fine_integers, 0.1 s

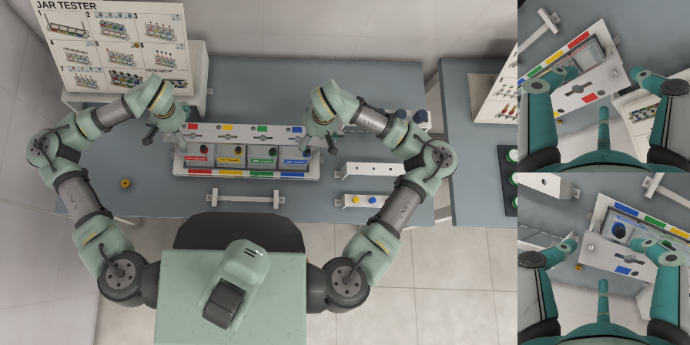R 458 -203 238, 0 0 -100, 18 98 0, 86, tips 0 -51 146, 44 25 146, -45 24 146. L 463 205 237, 0 0 -100, 0 100 0, 85, tips 0 51 147, 44 -24 146, -44 -25 147. Base. Camera 80 -44 1283, 24 0 -97, 3 -100 0
45783,-20266,23833,2818,31288,-77,8611,0,-5140,14637,4443,2477,14629,-4464,2445,14638,46274,20501,23721,5,31386,23,8502,0,5100,14653,4363,-2414,14640,-4424,-2472,14654,0,0,0

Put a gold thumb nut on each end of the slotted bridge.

45781,-20269,24092,2829,31297,-87,8626,0,-5059,14637,4489,2578,14628,-4527,2514,14636,46199,20481,24002,6,31397,20,8613,0,5185,14652,4466,-2493,14636,-4511,-2550,14651,3,-10,-3
